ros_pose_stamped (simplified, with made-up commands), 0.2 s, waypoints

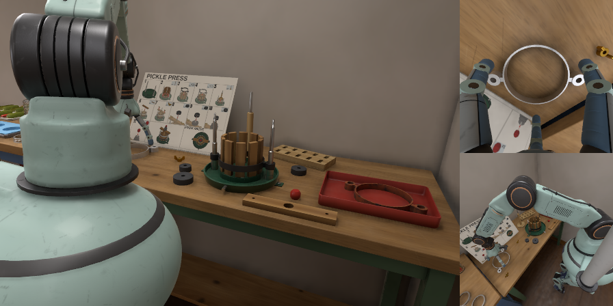R 469 370 52, -1 0 -100, -28 96 0, 142, tips 0 -82 147, 71 41 147, -71 41 146. Base. Camera -321 -384 366, 86 39 -32, 42 -91 2
pose: {position: {x: 0.4693, y: 0.3700, z: 0.0516}, orientation: {x: 0.143, y: -0.990, z: -0.001, w: 0.004}}
gripper: {position: 0.1421}
thumb: {thumb_x: 0.0000, thumb_y: -0.0818, thumb_z: 0.1465}
index: {index_x: 0.0709, index_y: 0.0407, index_z: 0.1469}
middle: {middle_x: -0.0714, middle_y: 0.0411, middle_z: 0.1464}
base: {forward: 0.0000, left: 0.0000, turn_left: 0.000}

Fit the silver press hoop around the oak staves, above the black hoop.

pose: {position: {x: 0.4714, y: 0.3726, z: 0.0296}, orientation: {x: 0.143, y: -0.990, z: -0.002, w: 0.002}}
thumb: {thumb_x: 0.0000, thumb_y: -0.0768, thumb_z: 0.1465}
index: {index_x: 0.0668, index_y: 0.0387, index_z: 0.1469}
middle: {middle_x: -0.0664, middle_y: 0.0381, middle_z: 0.1464}
base: {forward: 0.0001, left: -0.0001, turn_left: 0.000}
